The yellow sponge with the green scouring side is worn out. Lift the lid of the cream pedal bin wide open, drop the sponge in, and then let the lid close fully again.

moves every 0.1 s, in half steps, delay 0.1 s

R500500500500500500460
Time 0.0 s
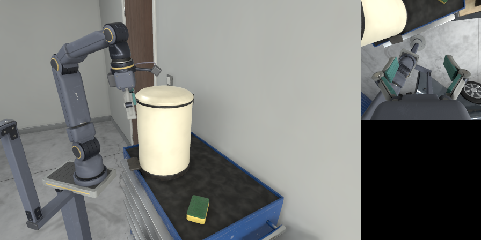C522 R464556400512599510519508402096e399526432

R495500507500500497460
R484502516502498490460
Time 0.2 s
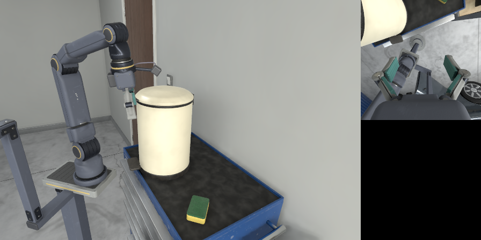C522 R464556400512599510519508402096e399526432

R472502532503496482500
R457502549507494474460
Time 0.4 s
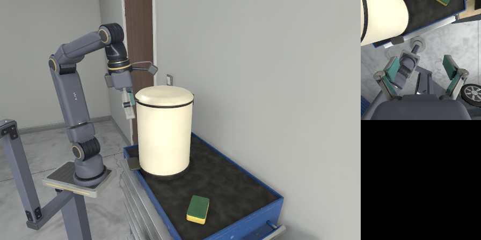C522 R462556402517598511521508402090e396526434

R449500561507492468460
R449500567507490465460
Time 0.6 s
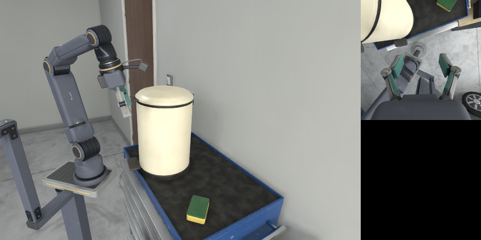C522 R457556408527595514524508403074e388529439

R453502568507492465460
R456504571509492467460
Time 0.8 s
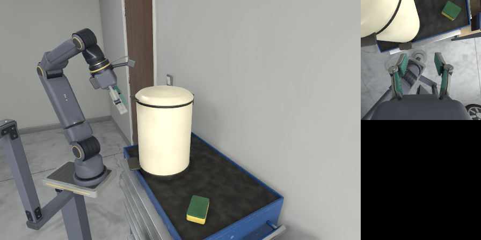C522 R450557418542589518529506404051e372537448

R458504574509492467460
R462504576507492465460
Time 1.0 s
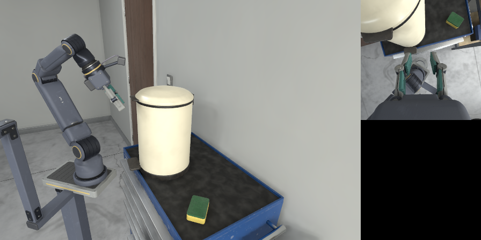C522 R447557424550584521532505405037e367541451

R467504572507492468467
R470504567507492471500e443576522
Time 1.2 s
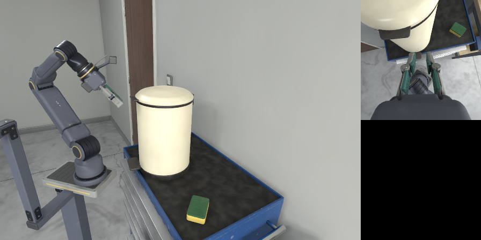C522 R442558434563574526536502407015e355555458

R478502552505494478500
R487502534504496486500
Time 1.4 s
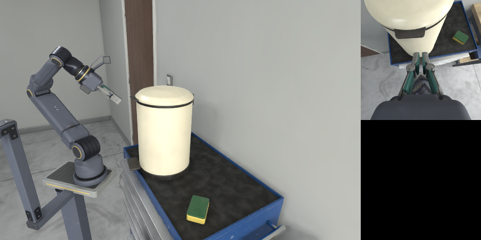C522 R440558439568568528538500407001e352559459

R493502519502498493500
hold
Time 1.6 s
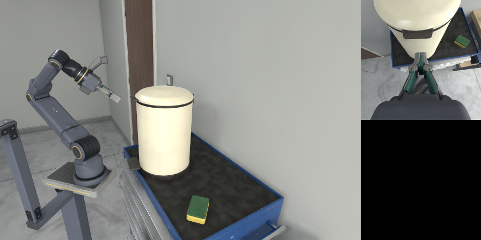C522 R439558443571564529539500408000e349564460

hold
R503500500
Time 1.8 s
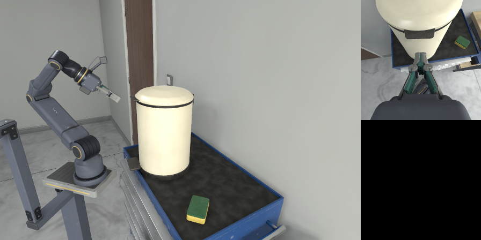C522 R438558443571564529539499408000e348565461

R512508505
R525518511
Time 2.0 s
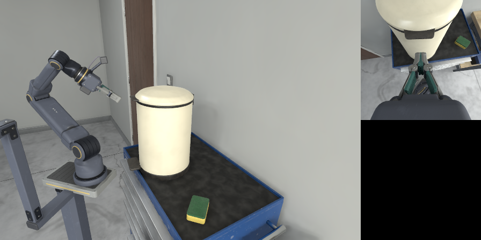C522 R439558443571564529539500408000e349565461

R538526517503498500500
R545530522
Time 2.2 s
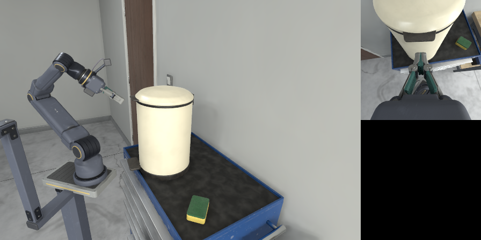C522 R442561445570564530539500408000e349565462

R540512519
R529484512
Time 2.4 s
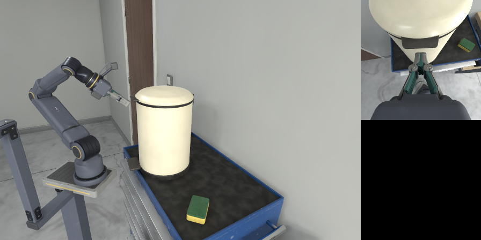C522 R447564447570564531540501408000e350564462

R516456507
R510432505502500496500
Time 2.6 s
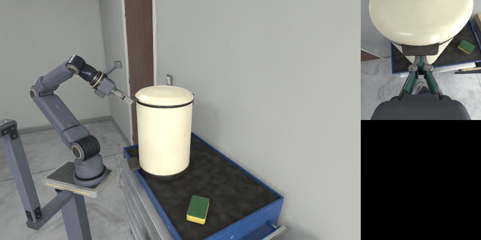C522 R450561448570565531540501408000e352561462

R511416504502498493500
R515406506501496489500
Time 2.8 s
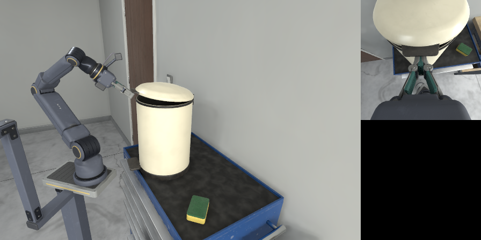C522 R451553449571563531540501408000e355558462

R525400511499494483500
R533398514495492481500
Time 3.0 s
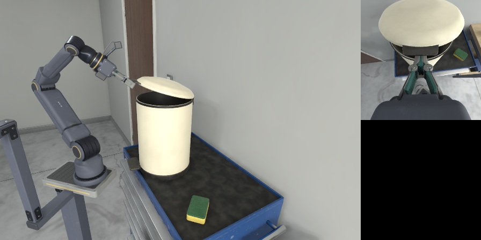C522 R453542449573560532541499409000e358553460

R544400518493488480500
R552406522492488478500
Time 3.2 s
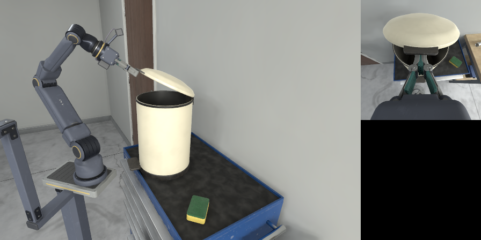C522 R457531451576556533544493411000e361549457

R562412527492488478500
R570418530492490478500
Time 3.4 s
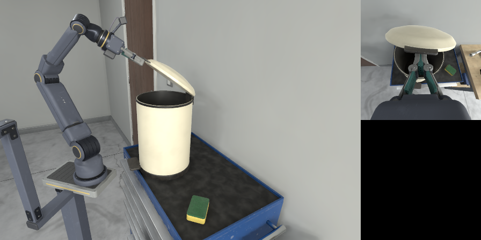C522 R463521454578552535548487413000e366543455

R577428532490490479500
R582436535489490478500
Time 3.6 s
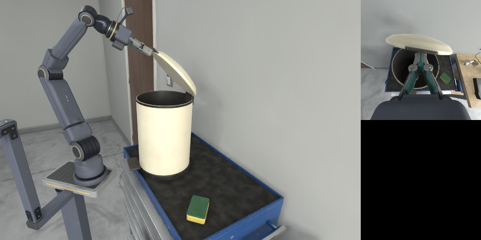C522 R471512457580547536550480416000e372538452

R588446539491490476500
R590454539492490478500
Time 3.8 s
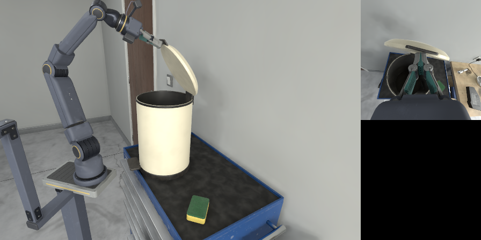C522 R480505461582543537551472419000e379534450

R593462539492492478500
R593472539490494479500
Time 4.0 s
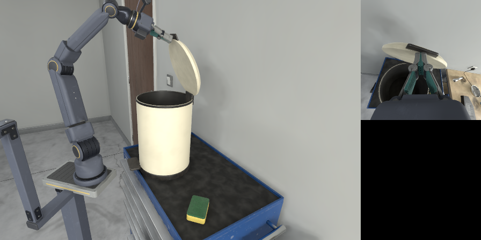C522 R493500466584537539552464422000e390530446

R588482539492494481500
R575488533493494482500
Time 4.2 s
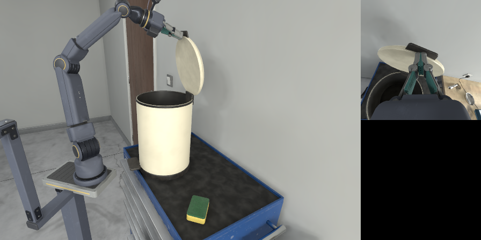C522 R503498470586532540551458425000e397527444

R555494525494496487500
R534496516496498493500
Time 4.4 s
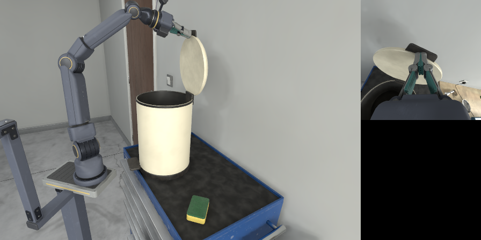C522 R509497473587529541550454427000e402526441

R516500507499498496500
hold
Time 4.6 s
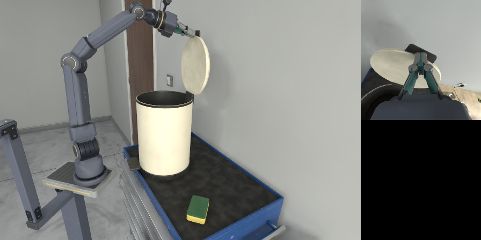C522 R511496474587528541550453427000e403526441

hold
hold
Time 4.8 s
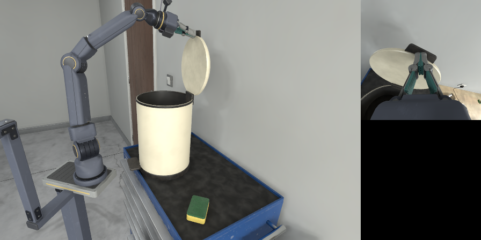C522 R511497474587528541550453427000e403526441

R496506493498500501500
R494512484495500504500
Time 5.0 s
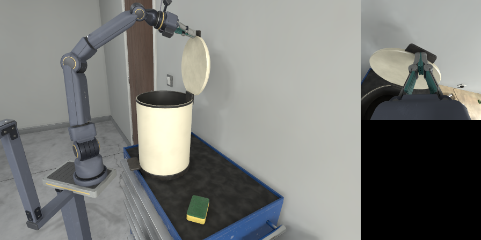C522 R511497474587528541550453427000e403526441

R491524468492500509500
R490538454488500513540
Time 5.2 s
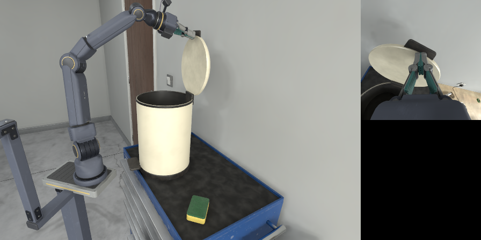C522 R510499471586530541551452428000e402526441

R489548441484498516540
R492556431483498517540
